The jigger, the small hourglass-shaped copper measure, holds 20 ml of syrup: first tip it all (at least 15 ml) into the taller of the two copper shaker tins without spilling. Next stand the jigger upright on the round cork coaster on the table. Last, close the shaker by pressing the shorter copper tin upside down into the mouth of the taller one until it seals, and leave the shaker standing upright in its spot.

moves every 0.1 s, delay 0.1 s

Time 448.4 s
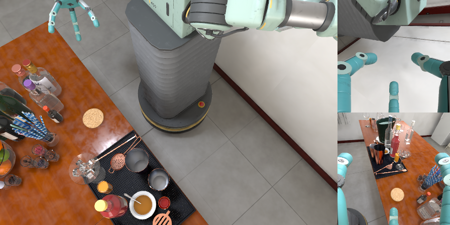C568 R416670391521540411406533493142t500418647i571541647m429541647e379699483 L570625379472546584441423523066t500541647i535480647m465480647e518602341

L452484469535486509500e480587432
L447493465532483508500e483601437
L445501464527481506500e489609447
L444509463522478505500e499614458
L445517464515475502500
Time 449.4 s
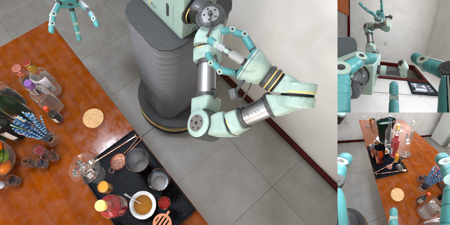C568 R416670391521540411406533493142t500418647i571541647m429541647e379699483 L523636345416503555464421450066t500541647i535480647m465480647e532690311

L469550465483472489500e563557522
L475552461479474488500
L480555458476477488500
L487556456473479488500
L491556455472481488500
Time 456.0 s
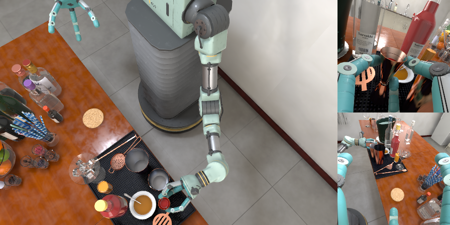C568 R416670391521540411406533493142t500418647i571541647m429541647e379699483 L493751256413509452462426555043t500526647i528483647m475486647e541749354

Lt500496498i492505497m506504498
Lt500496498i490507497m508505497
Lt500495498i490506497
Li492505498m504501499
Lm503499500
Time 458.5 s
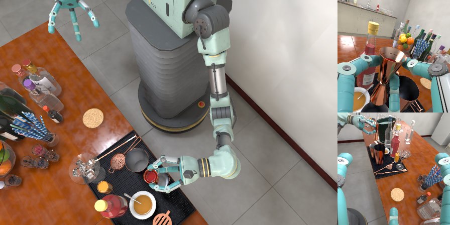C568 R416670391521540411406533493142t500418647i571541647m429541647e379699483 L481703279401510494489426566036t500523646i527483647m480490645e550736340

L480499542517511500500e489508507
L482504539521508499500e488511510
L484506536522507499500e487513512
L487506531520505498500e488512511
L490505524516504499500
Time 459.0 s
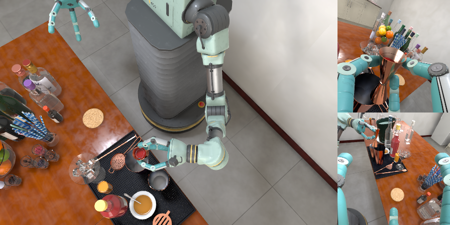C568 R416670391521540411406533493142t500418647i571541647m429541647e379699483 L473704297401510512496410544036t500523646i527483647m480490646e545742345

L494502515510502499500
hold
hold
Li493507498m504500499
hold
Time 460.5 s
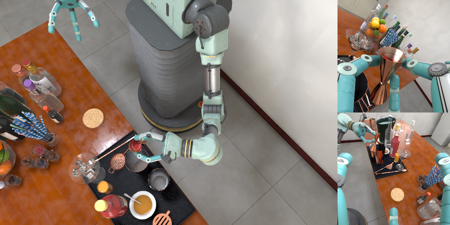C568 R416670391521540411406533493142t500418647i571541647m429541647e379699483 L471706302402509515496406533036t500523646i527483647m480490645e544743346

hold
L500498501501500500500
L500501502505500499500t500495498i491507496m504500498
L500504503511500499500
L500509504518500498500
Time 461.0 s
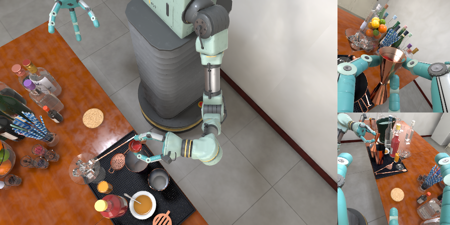C568 R416670391521540411406533493142t500418647i571541647m429541647e379699483 L470706302402509515495405530036t500523646i527483647m481490645e544743347

L500511504523500497500
L500511503525501497500
L500509502526500497500e492503504
L500507502524500497500e491503503
L500504502522500497500e491502502
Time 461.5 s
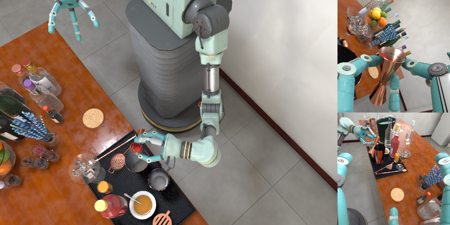C568 R416670391521540411406533493142t500418647i571541647m429541647e379699483 L470711303402507519492401494035t500523646i528483647m481491645e541745349

L500502501520500497500e492500500
L500499499520500497500
L500498499520500497500
L500497498520500498500
L500497498520500498500
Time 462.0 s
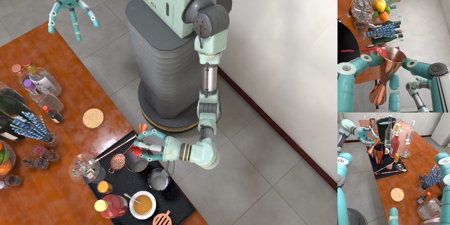C568 R416670391521540411406533493142t500418647i571541647m429541647e379699484 L470712303402505521487408462035t500523646i528483647m481490645e539745349

L500497497520500498500
L500498497520500498500
L500498497520500498500
L500498496520500497500
L500498496521500497500e489499497
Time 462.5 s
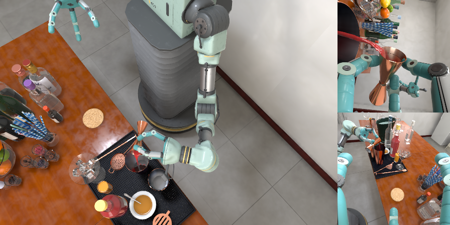C568 R416670391521540411406533493142t500418647i571541647m429541647e379699484 L470712301402501522485425435035t500523646i528483647m481490644e536745348

L500499496520500497500
L499500496520500498500
L499500495520500498500
L500500495520500498500
L500501495520500498500
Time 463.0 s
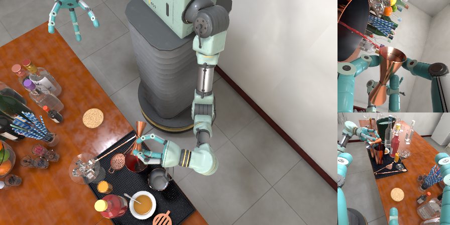C568 R416670391521540411406533493142t500418647i571541647m429541647e379699483 L470712298402498522482451415035t500523646i528483647m481491644e532745348

L500501495520500498500
L500501495517500498500
L500500496513500498500m503501499
L500499499508500499500
hold
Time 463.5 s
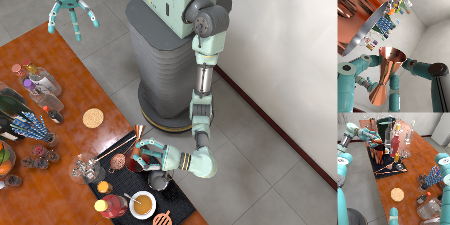C568 R416670391521540411406533493142t500418647i571541647m429541647e379699483 L469713295402495521481475405035t500523646i528483647m481491644e530744347

hold
hold
hold
hold
hold
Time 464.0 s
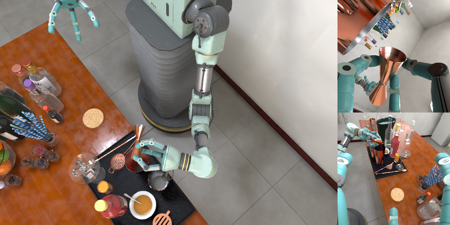C568 R416670391521540411406533493142t500418647i571541647m429541647e379699483 L469713295402494521481477404035t500523646i528483647m481491644e530744347

hold
hold
hold
hold
hold
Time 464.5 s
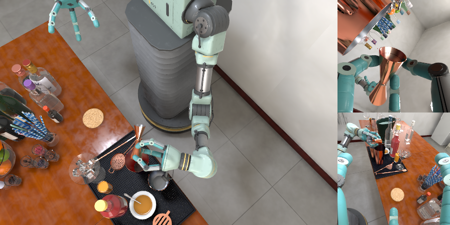C568 R416670391521540411406533493142t500418647i571541647m429541647e379699483 L469713295402495521481477405035t500523646i528483647m481491644e530744347

hold
hold
hold
hold
hold
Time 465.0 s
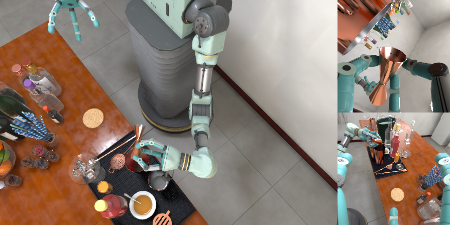C568 R416670391521540411406533493142t500418647i571541647m429541647e379699483 L469713295402495521481477405035t500523646i528483647m481491644e530744347

hold
hold
hold
hold
hold
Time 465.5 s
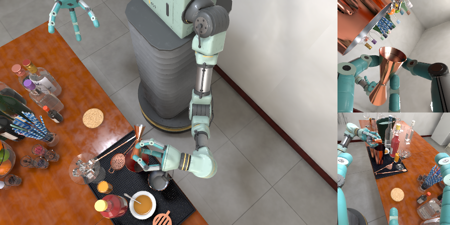C568 R416670391521540411406533493142t500418647i571541647m429541647e379699483 L469713295402495521481477405035t500523646i528483647m481491644e530744347

hold
hold
hold
L501497502494499500500
L501496504487499501500e500500500
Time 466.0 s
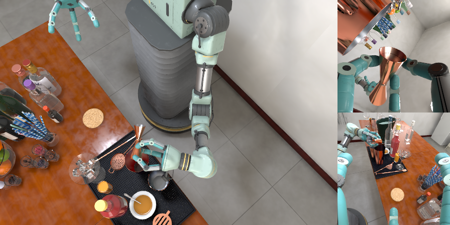C568 R416670391521540411406533493142t500418647i571541647m429541647e379699483 L469713295402495521481477405035t500523646i528483647m481491644e530744347

L501493507479499502500e502500501
L501492510474499503500e504501502
L502491511470498503500e507501502
L501491511469498503500e507502503
L496491514469498504500e503503504
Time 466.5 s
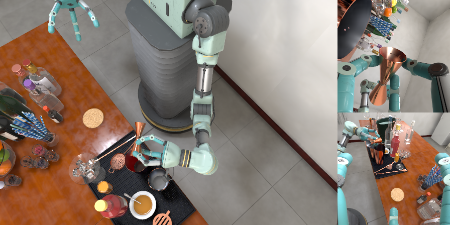C568 R416670391521540411406533493142t500418647i571541647m429541647e379699483 L470711299402499520484444419035t500523646i528483647m481491644e533745349

L488493518469500504500e498505507
L476494526468501505500e490508511
L466495531467502505500e484509514
L459497536467502506500e480509517
L457497537467502506500e479508517
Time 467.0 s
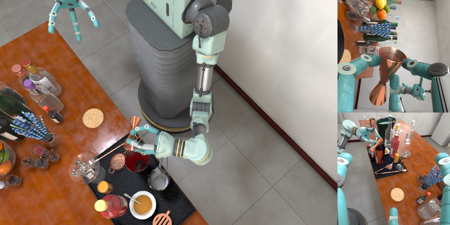C568 R416670391521540411406533493142t500418647i571541647m429541647e379699483 L460709308402502520489411456035t500523646i528483647m481491644e529748354

L456500537468503507500e480508518
L457504537468503507500e481508518
L457511537468504507500e483508520
L457516537469504506500e484508521
L458522536471505506500e486507521
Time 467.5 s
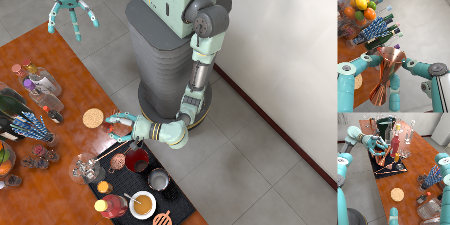C568 R416670391521540411406533493142t500418647i571541647m429541647e379699483 L440711325403503523498400507035t500523646i527483647m481491644e521752363

L459528535474506506500e488507521
L461532533476506506500e490506520
L463535532477506506500e490505518
L464536531477506506500e490503516
L465537530478507506500e489502513
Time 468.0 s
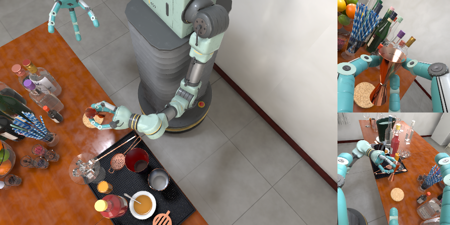C568 R416670392521540411406533493142t500418647i571541647m429541647e379699483 L421725340405505530510411545035t500523646i527483647m481491644e516755372

L468537527480506505500e489501511
L473537523483505504500e490501510
L482537515488503503500
L492536508
L498531503
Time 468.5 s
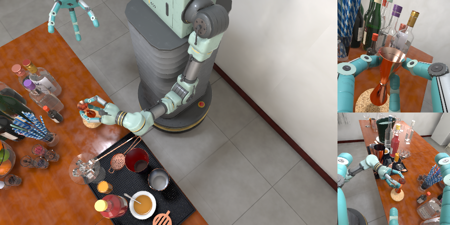C568 R416670392521540411406533493142t500418647i571541647m429541647e379699483 L408743350407507536520427566035t500523646i527483647m481491644e513756376

L501523501
L501514500
L502509500
hold
Li491508497m504499499
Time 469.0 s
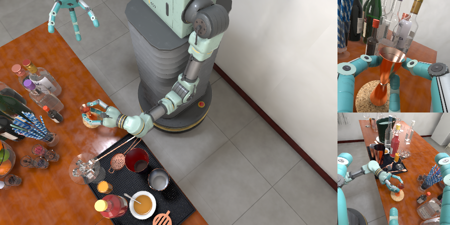C568 R416670392521540411406533493142t500418647i571541647m429541647e379699483 L408752351407507536520427566035t500523646i527483647m481492644e514756377

L501499500
hold
L501499500499500500500
hold
hold
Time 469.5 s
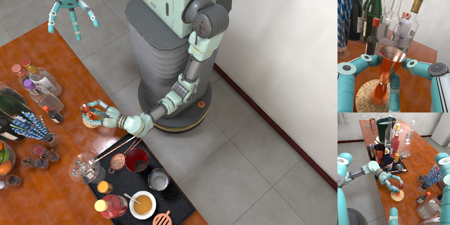C568 R416670392521540411406533493142t500418647i571541647m429541647e379699483 L408752351407508536520428566035t500523646i528483647m481492644e515756377

hold
hold
Lt500497499i493505498m503499500
Lt500499500i497502500m501500500
Lt500501500i501500500m499500500
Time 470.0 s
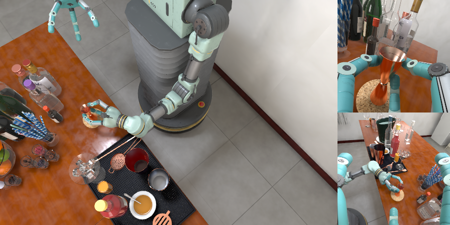C568 R416670392521540411406533493142t500418647i571541647m429541647e379699483 L408752351407508536520428566035t500523646i528483647m481492645e515756377

Lt500502500i502499500m498499500
Lt500503500i503499500m497498500
Lt500504500i503498499m496497500
Lt500515500i509495499m487491501
Lt500519501i513493500m483488502
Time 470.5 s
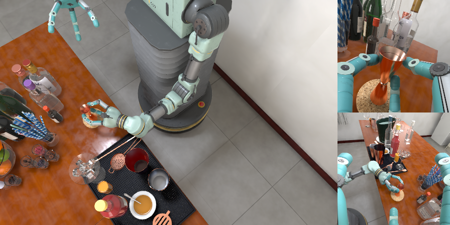C568 R416670392521540411406533493142t500418647i571541647m429541647e379699483 L408752351407508536520428566043t500527646i532481647m478490645e515756377

Li509495500m485489502
Lt500508500i503499500
Lt500503500
Lm498498500
L502498500
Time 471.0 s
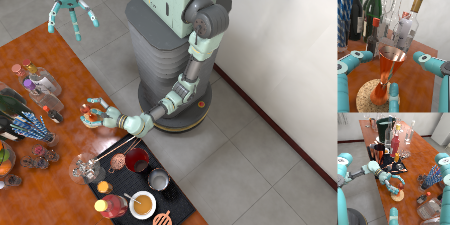C568 R416670392521540411406533493142t500418647i571541647m429541647e379699483 L408752351407508536520428566076t500545647i541476647m461478647e515756377

L510498497
L520497493e511501497
L533495487e520502495
L540490483500499500500t500504500i503498500m496498500
L542479480501497499500t500513500i510494500m489494500
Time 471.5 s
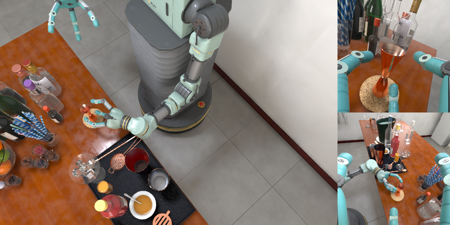C568 R416670392521540411406533493142t500418647i571541647m429541647e379699483 L416751348407508536519428567076t500546647i541477647m461477647e521757376

L539465478501496498500t500518500i515491500m485491500
L535454478501495498500i512493500e519497484
L533449478501494498500e514495481
L531448479501494498500e511493480
L531448478501493497500e510491475
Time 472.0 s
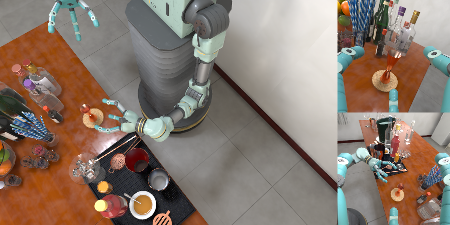C568 R416670392521540411406533493142t500418647i571541647m429541647e379699483 L433734338405510529512426567111t500564647i555468647m446468647e531756369

L531449477501493497500m499500500e510489473
L534452475501493497500e512487471
L538458472502492498500
L543467469502491497500
L546479467502491497500
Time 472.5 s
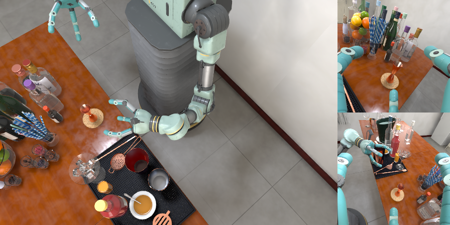C568 R416670391521540411406533493142t500418647i571541647m429541647e379699483 L448714326403515517500425566112t500564647i555468647m445468647e539750357

L549488465501490496500e530489485
L550496464502490496500e530491491
L550499463502490496500e530491494
L550501463502490496500e531489495
L550502463501490496500e531488495
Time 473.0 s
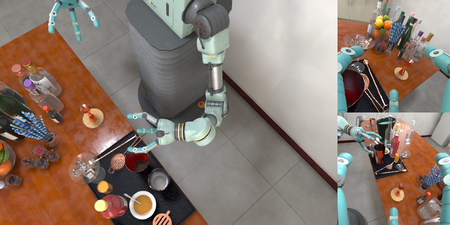C568 R416670391521540411406533493142t500418647i571541647m429541647e379699483 L470710309402521503486423562112t500564647i555468647m445468647e553745352

L550505464501490496500e530489497
L548509466501490496500e528490499
L543517470501490496500e523494505
L537525476501491496500e518499510
L530534483501493497500e512504515
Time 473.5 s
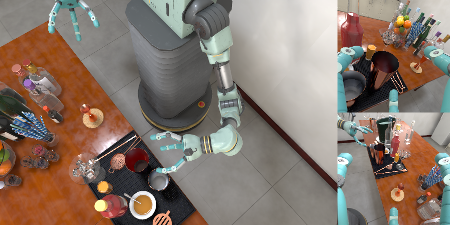C568 R416670391521540411406533493142t500418647i571541647m429541647e379699483 L492715293404527488472423558112t500564647i555468647m445468647e565742354

L525540488501494498500e509507517
L521543491501495498500e506508518
L520544492501495498500e504508517
L519544492500495497500e502507516
L519543493500495497500e501507514
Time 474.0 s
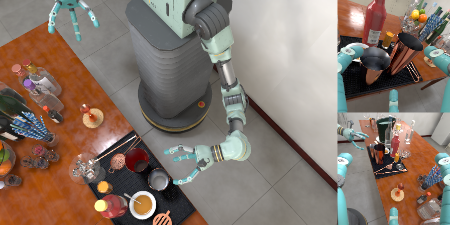C568 R416670391521540411406533493142t500418647i571541647m429541647e379699483 L503734287407530481464423553112t500564647i555468647m445468647e569745362

L516536493500496498500
L513528496501497499500
L508516497
L504506500500499499500
hold
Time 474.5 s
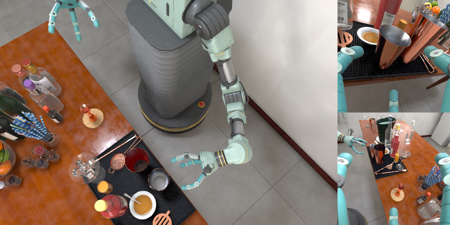C568 R416670391521540411406533493142t500418647i571541647m429541647e379699483 L509749284408532476460424551112t500564647i555468647m445468647e569747365

hold
hold
L494501500
L488503498
L480507497
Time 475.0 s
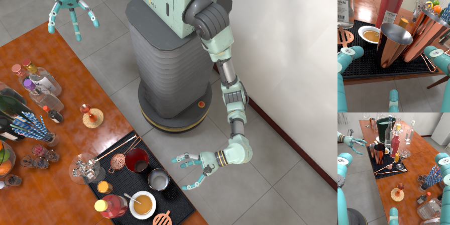C568 R416670391521540411406533493142t500418647i571541647m429541647e379699483 L508749283409533476460424551112t500564647i555468647m445468647e568747365

L475508496
L472510496
L472509496e476506495
L474509496
L476507496
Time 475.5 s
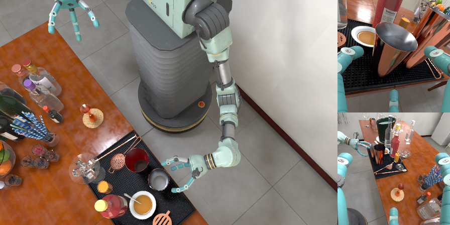C568 R416670391521540411406533493142t500418647i571541647m429541647e379699483 L496754281408533476460424551112t500564647i555468647m445468647e559749363

L478505496
L481502497
L485501498
L489500498
L493499499
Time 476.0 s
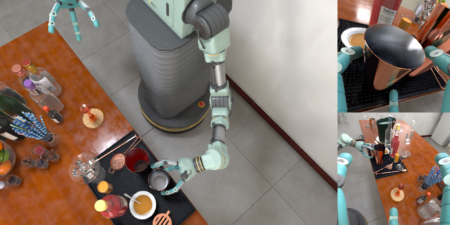C568 R416670391521540411406533493142t500418647i571541647m429541647e379699483 L487756279409533476460424551112t500564647i555468647m445468647e554750361

hold
hold
hold
L501500501501500501500t500495500i497502500m503502500
L501501500m504502500
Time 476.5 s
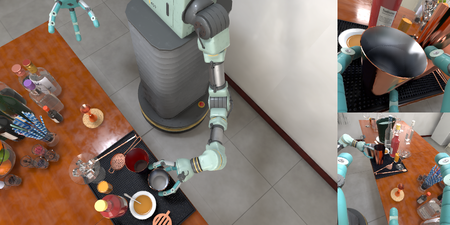C568 R416670391521540411406533493142t500418647i571541647m429541647e379699483 L486756279409533476460424551112t500564647i555468647m445468647e553750361

L501502500t500495500i497502500
L501501500i496502500m504502500
L502501500i496502500m504502500
L502501500t500499500i496502500m504502500
Lt500497500
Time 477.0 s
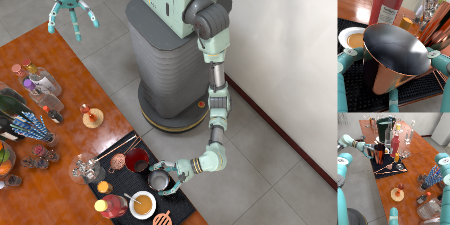C568 R416670391521540411406533493142t500418647i571541647m429541647e379699483 L486758278408532477460423550100t500559647i550471647m451471647e553750360

hold
Lt500499500i497502500m503502500
Lt500496500i492504500m507504500
L500499501t500495500i491505500m509505500
Lt500493500i490506500m510505500
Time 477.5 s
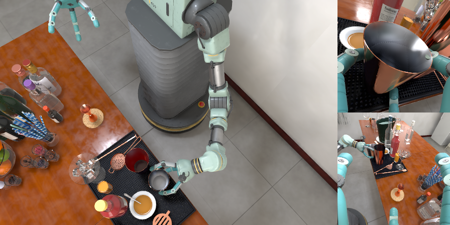C568 R416670391521540411406533493142t500418647i571541647m429541647e379699483 L486758278408532476460423550094t500556647i548472647m453474647e553750360

Li490506499m509504499
Li489506499m508502499
hold
Lm507500500
Li490506500
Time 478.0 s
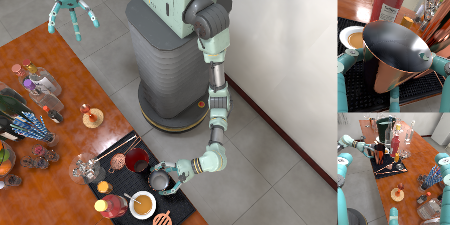C568 R416670391521540411406533493142t500418647i571541647m429541647e379699483 L486758278408532476460423550090t500553647i548472647m456477646e553750360

L501492501
L501482500
L501466500e501495492
L502453500m508499500e503492487
L502443500500500500500e504489483
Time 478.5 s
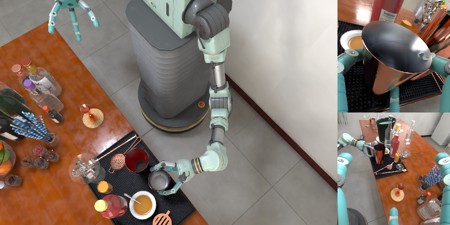C568 R416670391521540411406533493142t500418647i571541647m429541647e379699483 L487751278408532476460423550090t500552647i548472647m456477647e554748358

L502441500501500500500e507486478
L502441499506500501500e506482473
L502443498513501503500e505477468
L502448498520502505500e501474466
L502458498526504506500e499474468
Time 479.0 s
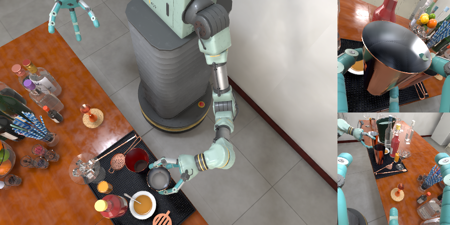C568 R416670391521540411406533493142t500418647i571541647m429541647e379699483 L487726277408533480462418542090t500552647i549472647m457476647e557740346

L502468499528504506500e496477472
L501473499529504506500t500499500m508499499
L501476499529503506500
L500477499529503506500
L500479500529503506500
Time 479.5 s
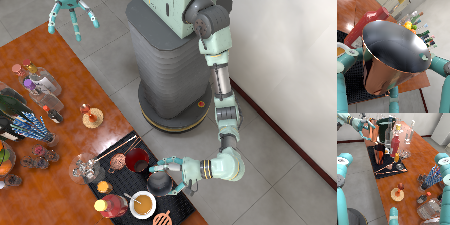C568 R416670391521540411406533493142t500418647i571541647m429541647e379699483 L488712276404528499472404504090t500552647i549472647m457475647e556730335

L498481501529503505500
L497484501529503505500m506499500e486489487
L495486502529503504500e484491489
L494488503530503504500i488506500e483494491
L494489503530503503500
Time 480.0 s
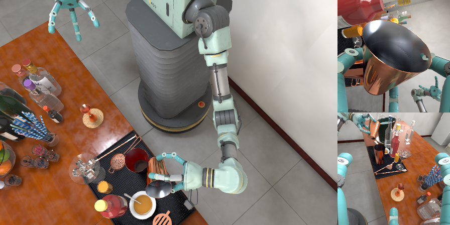C568 R416670391521540411406533493142t500418647i571541647m429541647e379699484 L486705276403517515478411461090t500552647i550472647m457475647e551726330

L494490503530503503500i488505499
L493491504529503503500
L492492505529503503500
L491494505529503503500
L490495506530503503500e478506501
